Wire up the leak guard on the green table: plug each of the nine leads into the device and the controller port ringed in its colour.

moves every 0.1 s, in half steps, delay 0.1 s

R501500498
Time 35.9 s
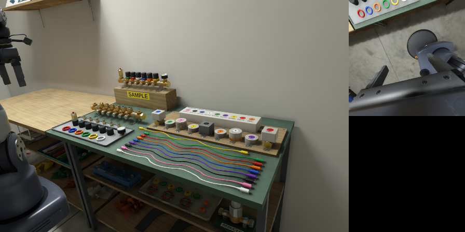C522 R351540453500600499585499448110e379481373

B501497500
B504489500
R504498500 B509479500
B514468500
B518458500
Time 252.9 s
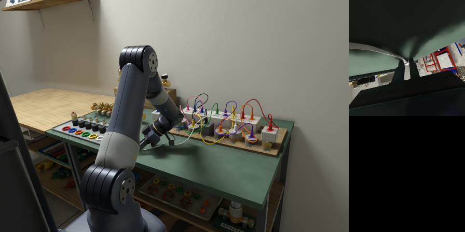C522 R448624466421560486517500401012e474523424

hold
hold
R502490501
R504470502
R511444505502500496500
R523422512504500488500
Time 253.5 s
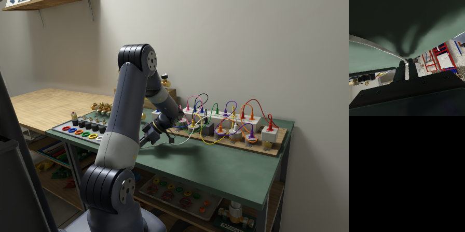C522 R448622466421560487517500401012e473522423

R539410520504498479500
R554404530506496471500
R565406540506496467500
R571410545506496462500
R577416551507494459500
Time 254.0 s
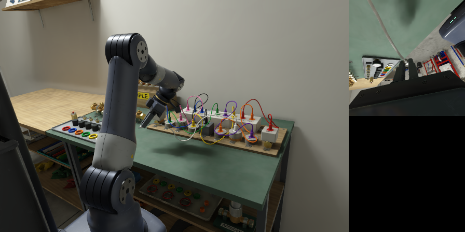C522 R461596475439578488519500402012e469514411

R584422556508494457500
R586430560509494455500
R591434564510494454500
R593444568514494451500
R599454571515494449500
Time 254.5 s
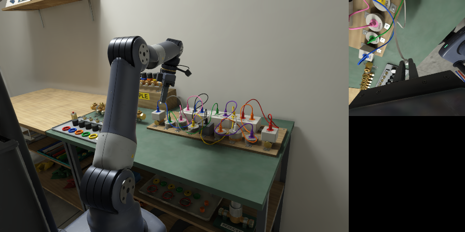C522 R485577492476597494525500403012e469516415

R601468574516494447500
R601484574516494447500
R602502572516494447500
R606522574516492447500
R601544570517492450500
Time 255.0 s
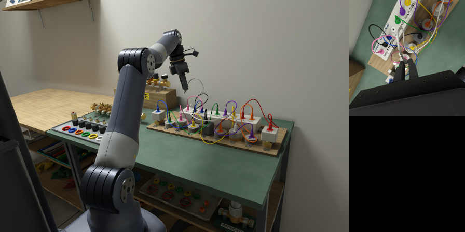C522 R512572512523597508530500405012e471525427

R594564562515494454500
R584580552513494462500
R573594542511494470500
R559594530508496479500
R537582519
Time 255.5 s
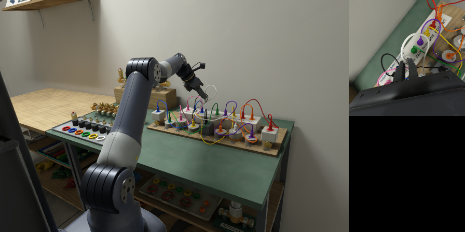C522 R535591527554582520535500406012e474533435

R521562508
R508538502
R501518498
R499508497
hold
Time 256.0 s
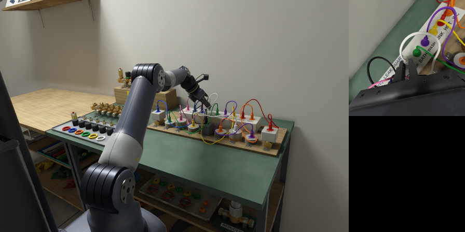C522 R538603529556580521535500406012e477539439

R501502498
hold
hold
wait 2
R501502498
R501508498
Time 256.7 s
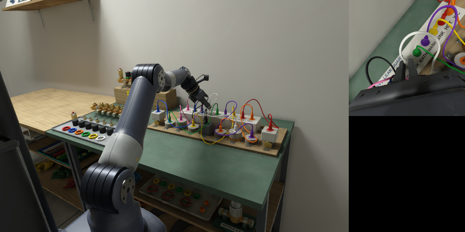C522 R539603530556580521535500406012e477539439

R501512498
R501512498
R500514496
R500518496
R501526498
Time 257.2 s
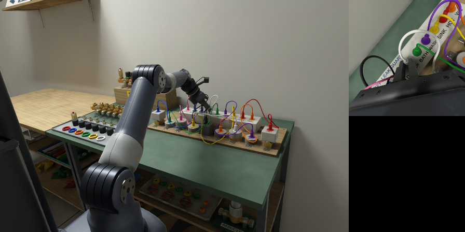C522 R539606530556580521535500406012e477540439

R501534498
R501540498
R501542498
R501540498
R501538498
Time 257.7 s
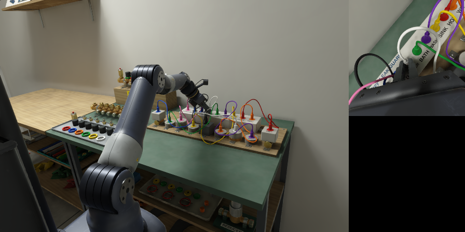C522 R539608530557579522535501406012e477540440

R501526498
R501512498
R501504498
R501496498
hold
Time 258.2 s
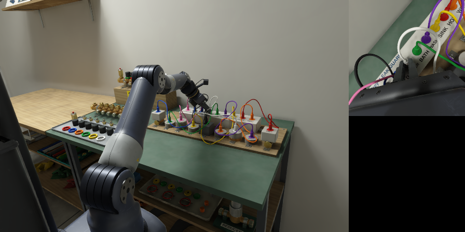C522 R539608530557580521535500406012e477540440

hold
R501496498500500500518
hold
hold
R499496497
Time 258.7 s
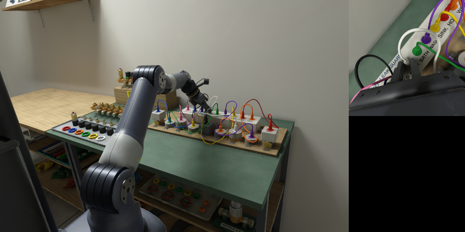C522 R539608530556580521535500406025e478541440

R498494499
R493482496
R488466494
R480440486
R479422476500498500500
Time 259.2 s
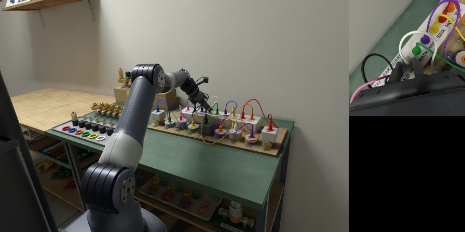C522 R538605529556580521535500406030e477539439

R486408457500490504500
R497406436498480508500
R514416415495468511500
R525436403492460512500
R533454396492458512500
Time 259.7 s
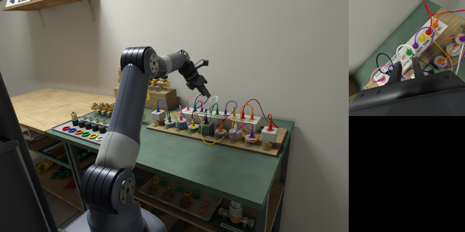C522 R536582516549583527548500412030e474522423

R536466395492458512500
R539476392490460511500
R541482389488462510500
R542486387487462507500
R544490383487462507500
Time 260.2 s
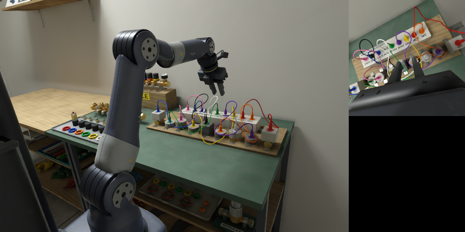C522 R546573487528590535577501437030e477512401

R546494380487462507500
R545496377488462505500
R544498379487462504500
R544500379487464504500
R543504376486464502500
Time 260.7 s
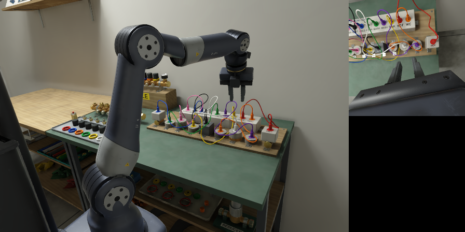C522 R558572456510594532594501467030e482510390

R537506380487464500500
R528506393487468500500
R519504415488472501500
R507502443491478500500
R500502464494486499500
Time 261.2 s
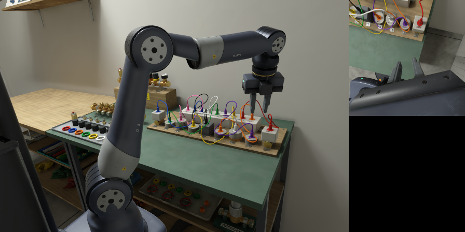C522 R567573426500597523600500498030e488511384

R497500483
hold
R500498500500500500500
hold
hold
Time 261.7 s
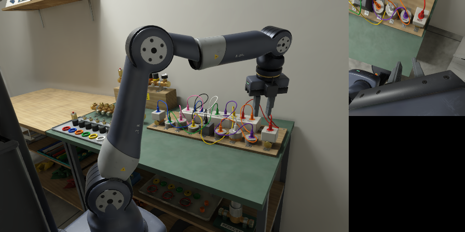C522 R568573422499598520600500504030e488511383

R498500499
hold
hold
hold
hold
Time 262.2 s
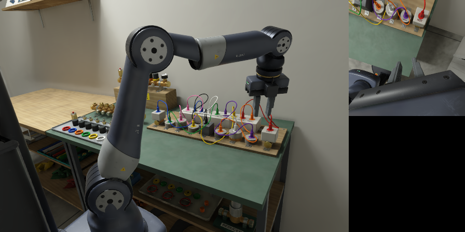C522 R568573422499598520600500504030e488511383

done
